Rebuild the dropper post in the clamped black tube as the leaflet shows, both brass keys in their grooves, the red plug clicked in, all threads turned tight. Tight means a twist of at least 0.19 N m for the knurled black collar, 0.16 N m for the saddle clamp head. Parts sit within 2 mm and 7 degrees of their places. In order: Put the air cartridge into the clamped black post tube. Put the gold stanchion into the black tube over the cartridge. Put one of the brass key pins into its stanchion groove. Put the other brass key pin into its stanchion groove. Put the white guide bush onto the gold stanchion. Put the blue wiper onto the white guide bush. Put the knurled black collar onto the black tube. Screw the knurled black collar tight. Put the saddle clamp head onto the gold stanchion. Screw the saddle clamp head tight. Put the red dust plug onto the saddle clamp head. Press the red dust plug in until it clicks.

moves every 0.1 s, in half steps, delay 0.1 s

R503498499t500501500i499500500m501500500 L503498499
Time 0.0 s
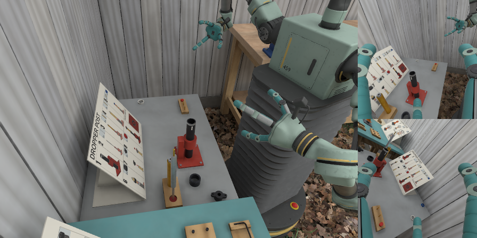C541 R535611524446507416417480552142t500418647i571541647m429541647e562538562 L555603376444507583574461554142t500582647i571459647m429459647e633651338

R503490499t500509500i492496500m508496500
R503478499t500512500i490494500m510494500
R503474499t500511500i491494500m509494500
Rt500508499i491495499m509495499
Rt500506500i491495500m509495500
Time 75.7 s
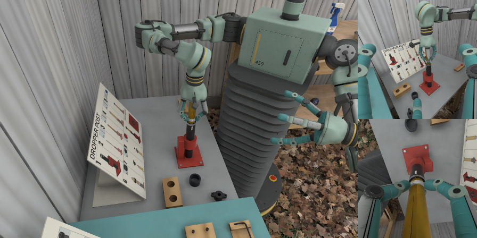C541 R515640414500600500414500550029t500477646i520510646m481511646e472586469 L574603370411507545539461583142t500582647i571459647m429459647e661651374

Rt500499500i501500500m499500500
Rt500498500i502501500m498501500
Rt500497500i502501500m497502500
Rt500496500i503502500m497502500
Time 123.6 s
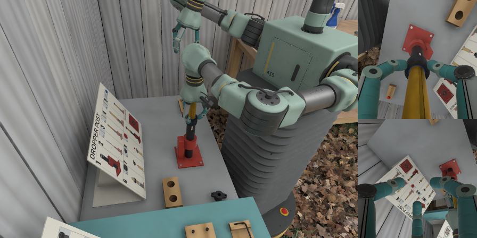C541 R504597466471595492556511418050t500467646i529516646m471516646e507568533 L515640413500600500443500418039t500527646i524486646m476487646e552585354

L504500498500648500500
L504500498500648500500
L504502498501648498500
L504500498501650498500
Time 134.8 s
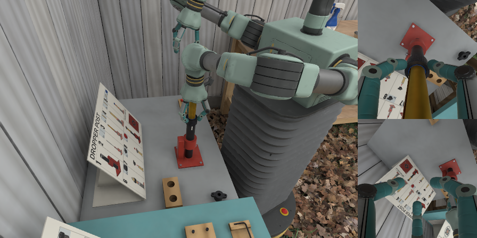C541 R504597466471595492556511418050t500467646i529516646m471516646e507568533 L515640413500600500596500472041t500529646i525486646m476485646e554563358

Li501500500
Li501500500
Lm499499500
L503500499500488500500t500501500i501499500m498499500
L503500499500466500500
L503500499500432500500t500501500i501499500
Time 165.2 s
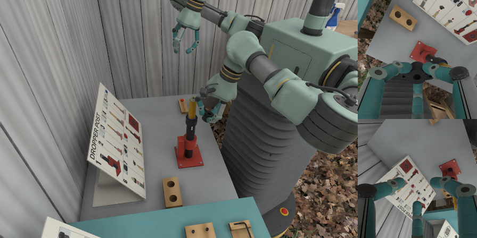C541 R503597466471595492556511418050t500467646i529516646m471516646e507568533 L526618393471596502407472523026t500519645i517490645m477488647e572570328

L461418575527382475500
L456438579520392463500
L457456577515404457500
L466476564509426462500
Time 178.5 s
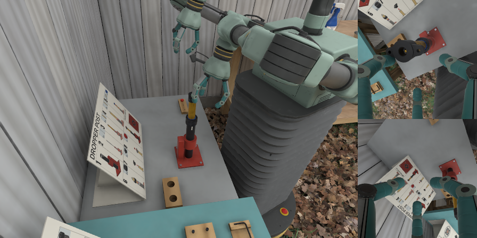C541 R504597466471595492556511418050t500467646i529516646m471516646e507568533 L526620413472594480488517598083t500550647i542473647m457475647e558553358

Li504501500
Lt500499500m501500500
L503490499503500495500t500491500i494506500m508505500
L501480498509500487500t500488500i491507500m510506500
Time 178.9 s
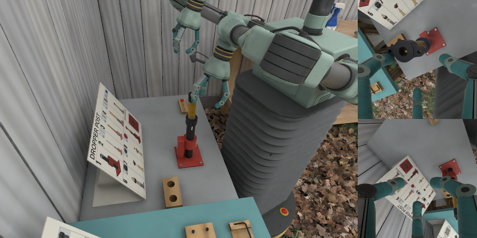C541 R503597466471595492556511418050t500467646i529516646m471516646e507568533 L525620413472594480488517598084t500550647i544473647m457475647e558553358

L499462497518500473500t500488500i490507500m510506500
L499446497530500460500t500495500i490506500m505503500
L482442498532496456500t500495500i495503500m505503500
L455452499528490466500t500499500i499501500m501501500
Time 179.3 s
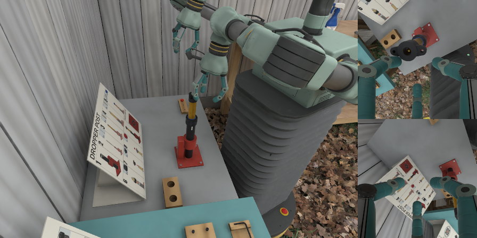C541 R503597467471595492556511418050t500467646i529516646m471516646e507568533 L525614413487599490489509599058t500537647i532481647m468481647e559553355

L438470502517486478500t500493499i493504498m508505498
L436484502508484491500t500499499i498501499m502501499
L453494502502488497500t500494499i492504498m507504498
Lt500502501i501499501m498499501
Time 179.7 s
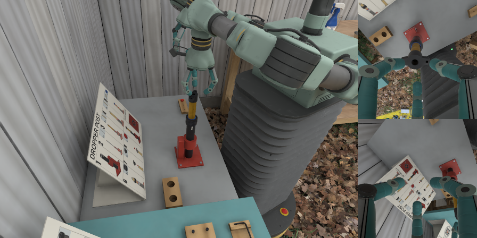C541 R503597466471595492556511418050t500467646i529516646m471516646e507568533 L516610414500600500483500599048t500532646i528484646m473484646e558554357

L494502498t500502501
L501506498502498501500i503498501
L504514498
L503522499e491526496
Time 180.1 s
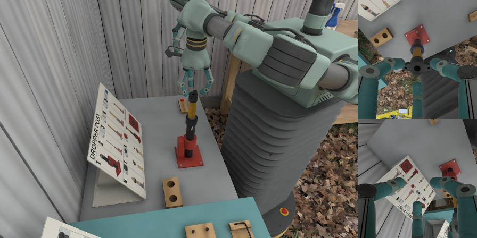C541 R504597466471595492556511418050t500467646i529516646m471516646e507568533 L514610414500600500481500598050t500534647i529483647m471484647e557554358

L503524499e491528496
L503526499
L503518499
hold
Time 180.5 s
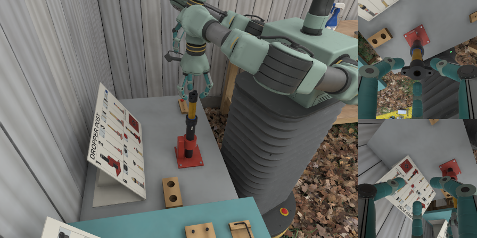C541 R503597466471595492556511418050t500467646i529516646m471516646e507568533 L514614414500600500480500598051t500534647i529483647m471483647e556558357

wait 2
Lt500499500i499501500m501500500
Lt500495500i495503500m505502500
hold
Lt500495500i495503500m504503500
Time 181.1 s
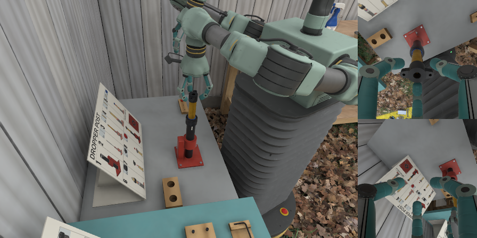C541 R503597466471595492556511418050t500467646i529516646m471516646e507568533 L514615414500600500480500598048t500532647i528484647m472484647e556559357

Lt500495500i495503500m504503500
Lt500495500i495503500m504503500
Lt500495500i495503500m505503500
Lt500495500i495503500m501500500
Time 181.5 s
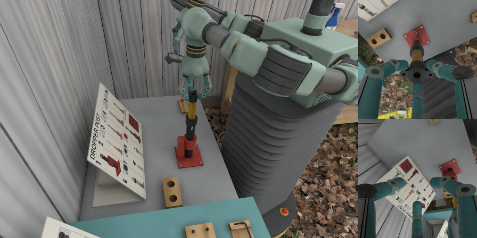C541 R503597466471595492556511418050t500467646i529516646m471516646e507568533 L514615414500600500480500598035t500525647i522487647m477487647e556559357

Lt500497500i499500500
Lt500495498i493503497m508505497
Lt500492496i487506494m516510493
Lt500488494i483509491m520512490
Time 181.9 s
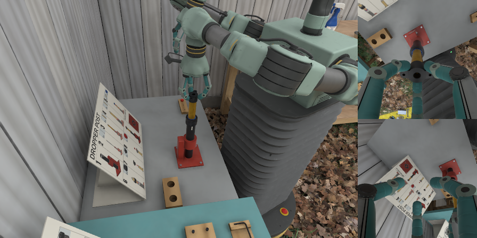C541 R503597466471595492556511418050t500467646i529516646m471516646e507568533 L514615414500600500480500598031t500522647i520489647m477487647e556559357

Li484507492
L503498499499514502500i485505493
L503498499499534502500m518510491
L504498501499564502500t500491496i485504493
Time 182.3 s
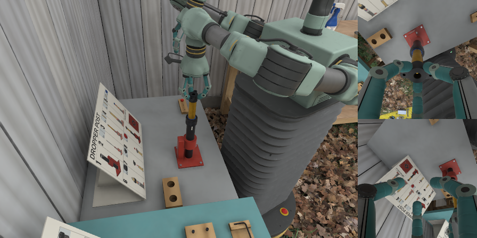C541 R503597466471595492556511418050t500467646i529516646m471516646e507568533 L514616414500600500481500598026t500520645i517492646m478488647e556559357

L504498501500588500500
L506498502500606500500
L506498502500614500500
L506498502500612500500
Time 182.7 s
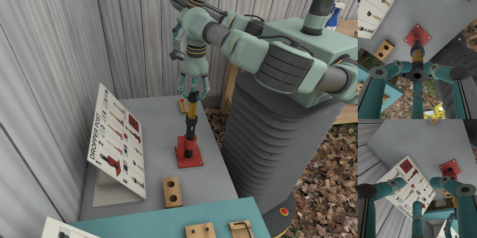C541 R503597466471595492556511418050t500467646i529516646m471516646e507568533 L514616414500600500522500598026t500520645i517491646m478488647e556557358

L504498501500604500500i485503493
L506498499500590500500
L506498499500576500500
L506498499500564500500i488505494m522508490
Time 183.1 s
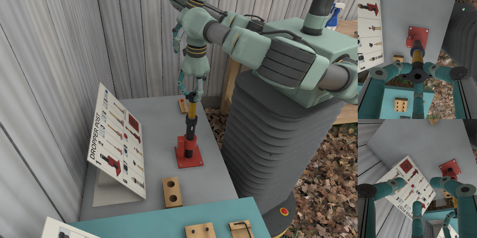C541 R503597466471595492556511418050t500467646i529516646m471516646e507568533 L515616415500600500572500570027t500520645i515489645m476489647e557555358

L506498499500556500500i490506495m523507490
L504498498500552500500
L504498498500550500500e498506499
L504498498502540501500t499491496i492507495m525505490
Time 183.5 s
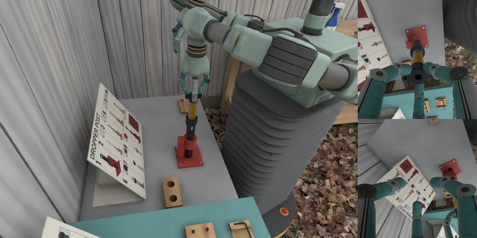C541 R503597467471595492556511418050t500467646i529516646m471516646e507568533 L515616415500600499590500543027t500520645i513488645m475490647e557554358

L504498498502526501500
Lt500490496i490510494m523508491
L502498497
hold
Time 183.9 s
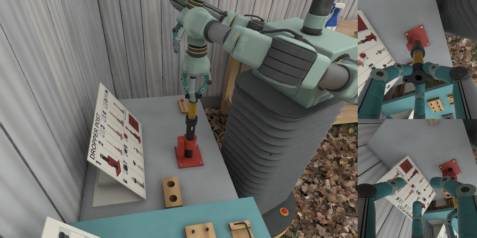C541 R503597467471595492556511418050t500467646i529516646m471516646e507568533 L515616415500600500596500527027t500519645i512489644m472491647e557555358

hold
hold
L504498493500512500500
L504498493500520500500
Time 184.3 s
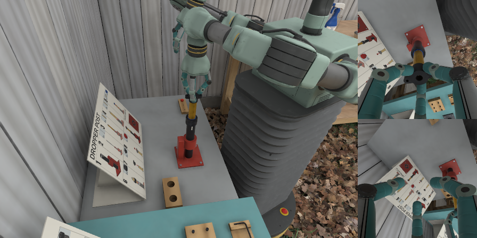C541 R503597467471595492556511418050t500467646i529516646m471516646e507568533 L515616415500600500597500526026t500519645i511490644m471493647e557555358

hold
L503498492500512500500
hold
hold
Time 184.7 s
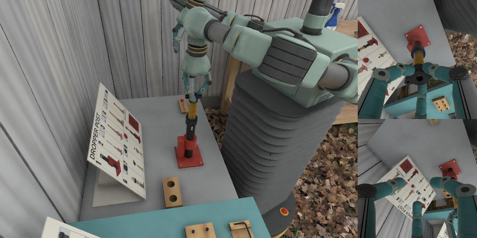C541 R503597467471595492556511418050t500467646i529516646m471516646e507568533 L515616416500600500598500518026t500519645i510492644m469494647e557555358

hold
Rt500500501
Rt500493503i506504503m494504503
Rt500479505i520511505m480512505
Rt500463502i532518502m468519502
Rt500463498i532519498m466520497
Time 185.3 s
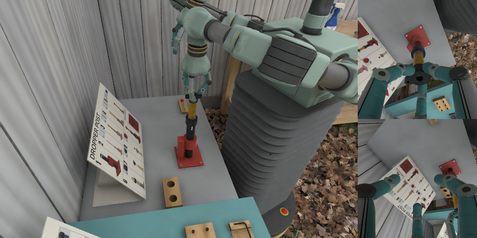C541 R503597467471595492556511418079t500452651i541523651m459524651e507568533 L515616416500600500598500518026t500519645i510492643m469494647e557555358

Ri524514495m476514495
Rt500486497
Rt500492498
hold
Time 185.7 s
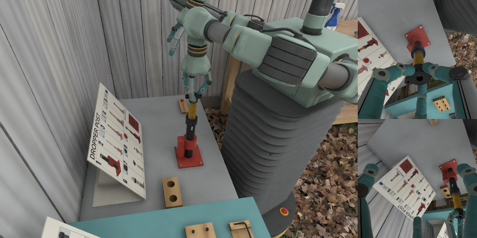C541 R503597467471595492556511418142t500419647i569540647m430540647e507568533 L515616416500600500598500518026t500519645i510492643m469494647e557555358

Rt500499499i501501500
Rt500506500i496498500m504498500 Li493505495m526506490
Rt500514500i489494500m511494500 Lt500497498i499502498m521503493
Rt500513500i489494500m511494500 Lt500506500i510496502m510497497
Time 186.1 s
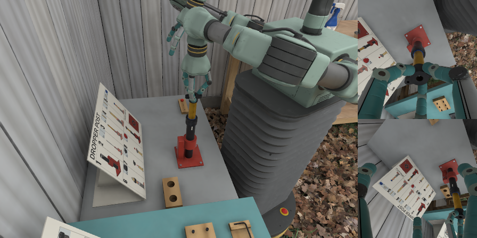C541 R503597467471595492556511418141t500421647i568539647m432539647e507568533 L515616416500600500598500518026t500519645i510492643m469494647e557555358

Rt500510500i490494500m510494500 Lt500513501i517492503m502492499
Rt500506500i490494500m510494500 Lt500514501i517491503m501491499
Rt500505500i490494500m510494500 Lt500513502i511494502m501492500
Rt500505500i490494500m510494500 Lt500508501m501494500
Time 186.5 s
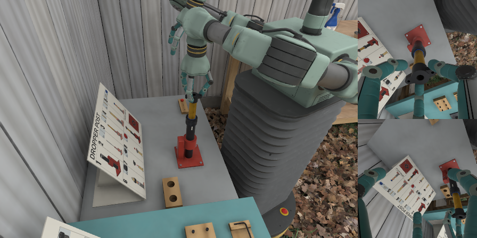C541 R503597467471595492556511418114t500434647i556532647m444532647e507568533 L515616415500600500598500518043t500529646i524486646m471488647e557555358

Rt500506500i490494500m510494500 Lt500504500m501498500
Rt500508500i490494500m510494500 Lt500499500
Rt500509499i490494497m510494497 Lt500497500
Rt500509500i490494493m510494493 Lt500496500
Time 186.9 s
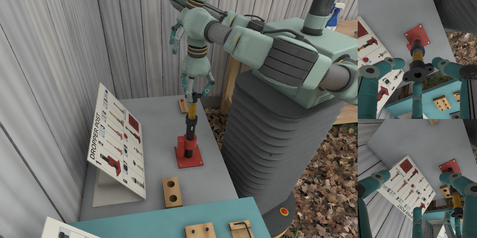C541 R503597466471595492556511418086t500443647i542524647m458524647e507568533 L515616414500600500598500517052t500536647i529484647m471483646e558554358

Rt500509500i489494489m510494489
Rt500509500i489494489m511494489
Rt500512494i490494493m510494493
Rt500512490i491495497m510494497
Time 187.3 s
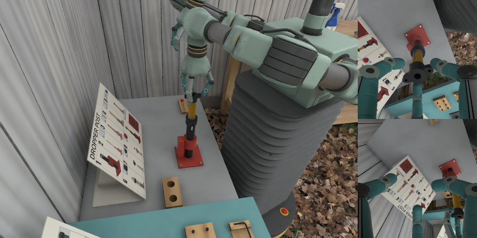C541 R503597466471595492556511418060t500453647i529517636m471517636e507568533 L515616414500600500598500517050t500534647i529484647m471483646e557554358

Rt500512488i494497499m506497499
Rt500511491i496498499m504498499
Rt500509496
Rt500507499i499499500
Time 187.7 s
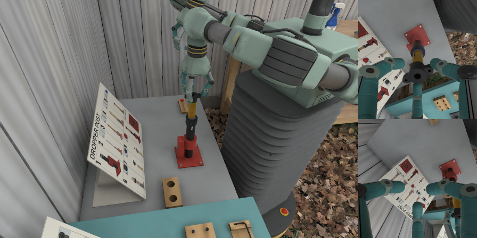C541 R503597466471595492556511418035t500470633i520512633m480512633e507568533 L515616414500600500598500517050t500534647i529484647m471483646e557554358

Rt500505500
Rt500494501i498499499m502499499 Lt500499499
Rt500502500i499500500m501500500
R504500501t500503499 L503496499
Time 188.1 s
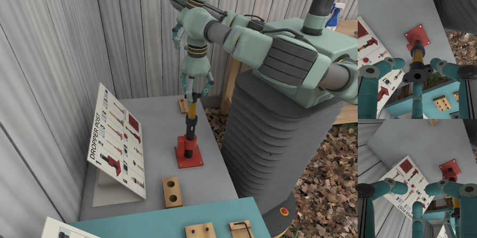C541 R503597466471595492556511418031t500474633i520511633m480512632e507568533 L515616414500600500598500517050t500533647i529484647m471483646e557554358

R504512508501500498500 L503482499t500498500
R506532516502500494500 L506464499
R508562534505500486500 L514434497501498503500
R510592550505500482500 L529414493501494506500
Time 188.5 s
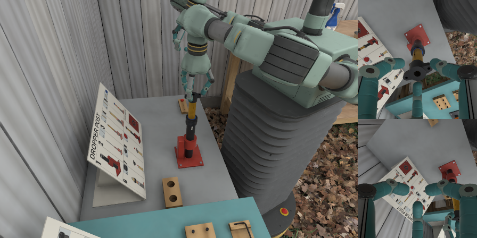C541 R504600468472596493556510418029t500477632i519512633m481512632e507569534 L515613414500600500598500518049t500532646i529484647m471483646e558553358

R512618564507500478500 L567410483502486511500t500501500
R514632572506500477500 L603418473503476517500
R516638573507500478500 L631428463504470522500
R516640573507502483500 L645434458506466523500
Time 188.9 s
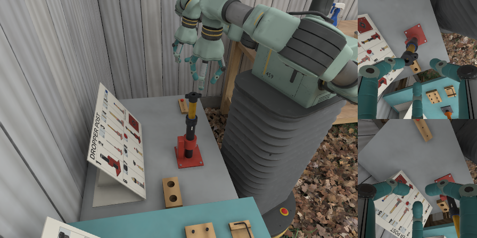C541 R505619478484599496557506418029t500477632i519512633m481512632e513580545 L525600412493600501597506525050t500533646i529484647m471483646e565545353

R516638573507500486500 L650438457508466524500
R516636573507500490500 L646440459509466523500
R516632573504500493500 L635446461508468520500
R514630572505500496500 L619452467508472517500
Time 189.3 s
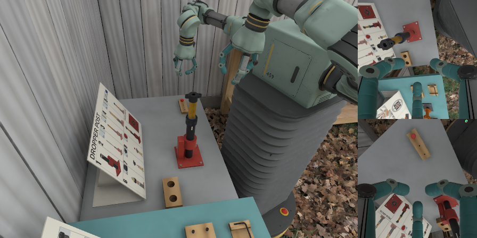C541 R507639488492600499558504418029t500477632i519512633m481512632e524589557 L545591406481598502590517541050t500533646i529484647m471483646e580539339

R515628571 L594464475508478513500
R515626568504500501500 L568472481506484509500
R514622565504500505500 L542484488504490505500
R513614562503500507500
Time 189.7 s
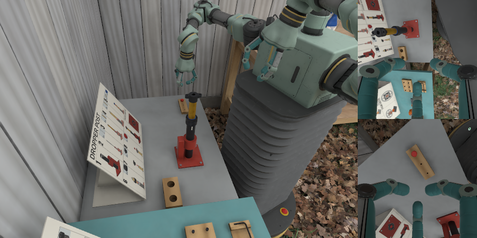C541 R509660499494600502558505418029t500477632i519512633m481512632e535590564 L561585402472596503582522553050t500533646i529484647m471483646e592535332

R513594552
R511570541501500506500
R509540523
R505518511
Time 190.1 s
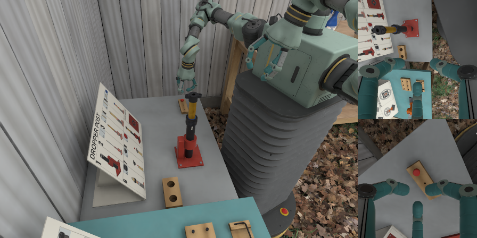C541 R511678509491600503557507418029t500477632i519512633m481512632e539589567 L563584401471596503580523555050t500533646i529484647m471483646e594535331

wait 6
R504496498
hold
hold
hold
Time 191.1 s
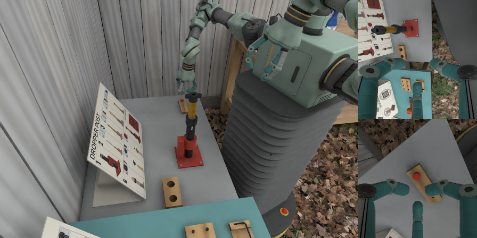C541 R511679510490599503557508418029t500477632i519512633m481512632e539589567 L563584401471596503580523555050t500533646i529484647m471483646e594535331

R499514502499500494500
R495532504497502491500
R491562506496502485500
R490580508496502485500
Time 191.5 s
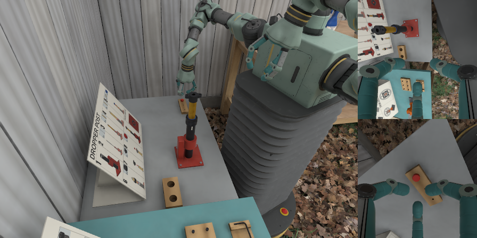C541 R511681510492600503557506418029t500477632i519512633m481512632e538590566 L563584401471596503580523555050t500533646i529484647m471483646e594535331

R494580506496500488500
R498566503
R502540501
hold
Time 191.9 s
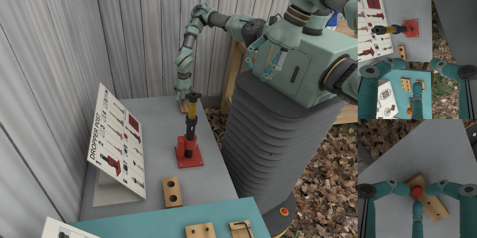C541 R509694511500600500557500418029t500477632i519512633m481512632e533594563 L563584401471596503580523555050t500533646i529484647m471483646e594535331

hold
Ri501500500
hold
Ri501500501m499500501
Rt500504501i497498501m503497501
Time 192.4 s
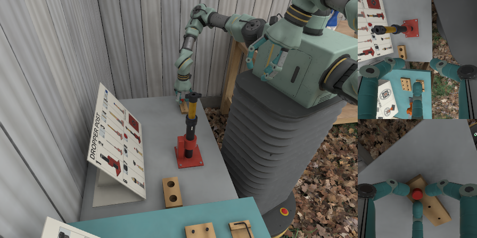C541 R509696511500600500557500418028t500478632i519511632m481512632e532595562 L563584401471596503580523555050t500533646i529484647m471483646e594535331

hold
Rt500504500i496498500m504497500
Rt500504500i496497500m504498500
Ri496497500m504498500
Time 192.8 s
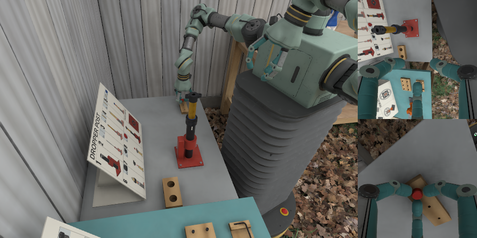C541 R509696511500600500557500418020t500482632i516509632m484509632e533595563 L563584401471596503580523555050t500533646i529484647m471483646e593535331

Rt500503500i496498500m504498500
Rt500499500i501500500m504498500
Rt500500499i499499499m501500499
Rt500502499i496498498m503498498
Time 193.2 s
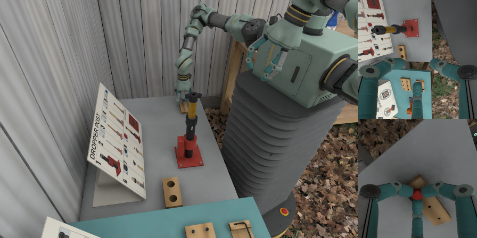C541 R509696511500600500557500418015t500483632i514508632m488507632e533595563 L563584401471596503580523555050t500533646i529484647m471483646e593535331

Rt500503499i495498498
R503494499t500503499m503498498
R503484499i496498498
R501466496
